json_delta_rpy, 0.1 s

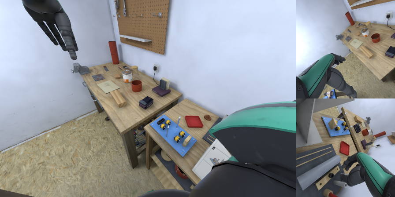R 108 -686 162, 9 -28 -96, 83 55 -8, 17, tips 15 31 124, 23 62 125, 6 63 125, -10 40 66, -21 39 60. L 497 -7 544, 0 0 -100, -100 0 0, 96, tips 15 12 123, 21 -106 124, 4 -106 125, -13 -107 122, -28 -104 102. Base. Head -30 38. Camera 79 -43 624, 67 -39 -62, -50 -87 0

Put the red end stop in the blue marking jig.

{"right": {"position": {"x": -13.8, "y": -14.5, "z": -1.4}, "rotation": {"roll": 0.7, "pitch": -0.4, "yaw": -3.5}}}
